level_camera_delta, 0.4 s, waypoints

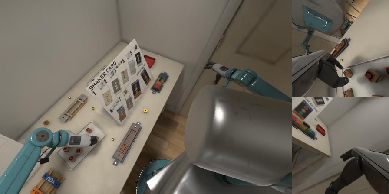R 432 597 560, 5 92 38, -46 -32 83, 96, tips 15 -12 123, 21 106 124, 4 106 125. L -247 671 177, 3 93 38, -100 0 7, 18, tips 15 -24 124, 15 -70 125, 6 -43 74. Base. Camera 1528, 4 84 54, 100 -4 0

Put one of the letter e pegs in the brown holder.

R500500500501500502500t500500500i500500500m500500500 L509516511500500500499t500500500i500501500m500499500 B500500500
